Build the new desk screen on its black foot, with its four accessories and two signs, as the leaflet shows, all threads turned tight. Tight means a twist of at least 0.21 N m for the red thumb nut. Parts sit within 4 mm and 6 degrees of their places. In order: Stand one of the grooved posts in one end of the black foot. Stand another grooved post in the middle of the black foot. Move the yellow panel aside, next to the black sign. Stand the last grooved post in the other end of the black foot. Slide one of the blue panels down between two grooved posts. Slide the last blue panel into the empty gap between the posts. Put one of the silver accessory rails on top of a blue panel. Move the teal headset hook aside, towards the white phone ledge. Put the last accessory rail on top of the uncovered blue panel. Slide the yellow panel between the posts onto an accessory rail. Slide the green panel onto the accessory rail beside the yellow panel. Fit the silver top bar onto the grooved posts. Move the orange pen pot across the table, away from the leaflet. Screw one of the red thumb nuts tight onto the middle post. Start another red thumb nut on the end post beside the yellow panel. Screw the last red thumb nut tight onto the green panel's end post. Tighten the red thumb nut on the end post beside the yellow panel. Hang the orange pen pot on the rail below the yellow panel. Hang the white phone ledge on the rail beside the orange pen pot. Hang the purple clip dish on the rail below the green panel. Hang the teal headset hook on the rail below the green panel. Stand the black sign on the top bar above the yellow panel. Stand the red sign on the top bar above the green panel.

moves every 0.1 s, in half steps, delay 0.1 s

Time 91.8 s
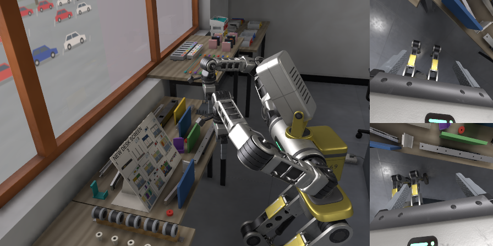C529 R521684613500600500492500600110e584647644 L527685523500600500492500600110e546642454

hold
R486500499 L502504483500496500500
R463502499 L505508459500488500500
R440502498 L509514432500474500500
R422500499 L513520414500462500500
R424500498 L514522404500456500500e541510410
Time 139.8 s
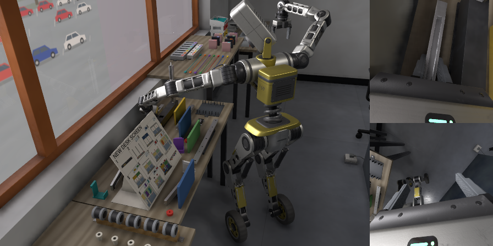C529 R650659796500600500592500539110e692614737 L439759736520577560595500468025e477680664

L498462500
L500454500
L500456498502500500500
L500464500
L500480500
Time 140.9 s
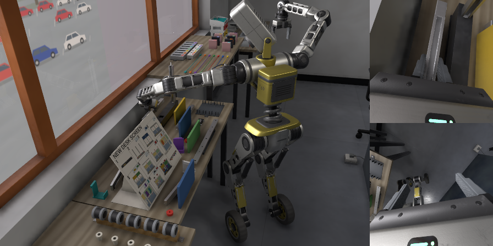C529 R650659796500600500592500539110e692614737 L439746735520577560594501467026e474671656

R502502500 L514414453507522517500
L517408450511530524500
L524408451513538528500
L531410456514542530500
L534414461516544532500
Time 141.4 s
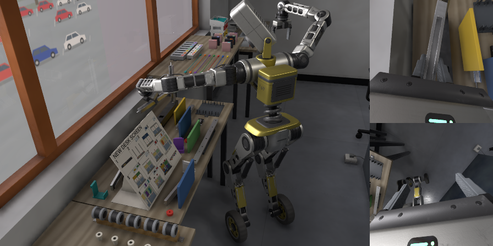C529 R651660796500600500592500539110e692614737 L443723722520576561582521447026e475661634

L539420467516544532500
L542426472516544534500
L545434478518542533500
L548438483518542531500e521506460
Re498502498 L550444487518542531500e518510466
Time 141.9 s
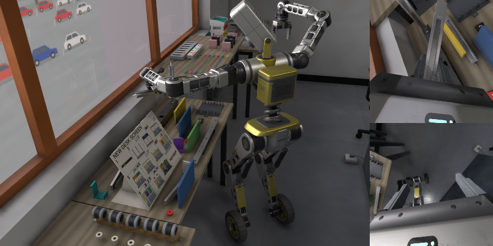C529 R651660796500600500592500539110e692614737 L454703713522574564543551426026e482659618

L553448490518542533500e519506470
L556454494518542533500e518506476
L558458497516542534500
L562462503518540533500
L562464505519540535500
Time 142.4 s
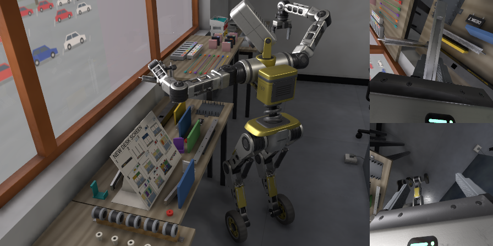C529 R651659796500600500592500539110e692614737 L469689711525571566493569428026e486661610

L563468509519540535500
L565472512517540536500
L566476516517540536500
L569478520517540536500
L569482522515540536500
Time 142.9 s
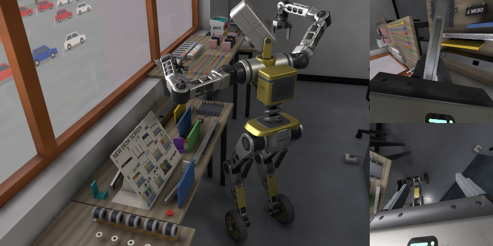C529 R651660796500600500592500539110e692614737 L487681713526569567445568452026e488662608

L567484524515538538500
L568488528515540538500
L569490530513540536500
L567492531510542531500
L562494529508546523500
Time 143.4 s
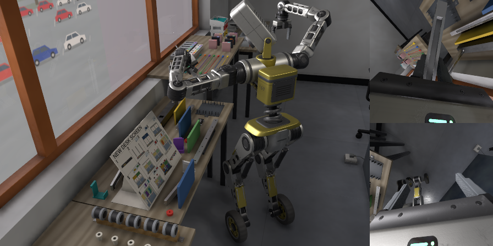C529 R651659796500600500592500539110e692614737 L506678721526570566412545487026e483660616

L556496526505548515500
L551498525504546511500
L549498526505546507500
L547496526507546505500
L543496525509546504500e488486557
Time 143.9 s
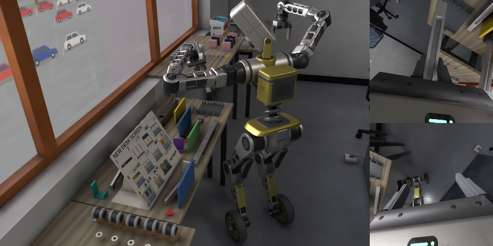C529 R651659796500600500592500539110e692614737 L521677728543572555410530530026e476657632

L541498525511546504500e492484554
L540496527514544501500
L538496528514544499500
L533496526516546499500
L532496529520544500500
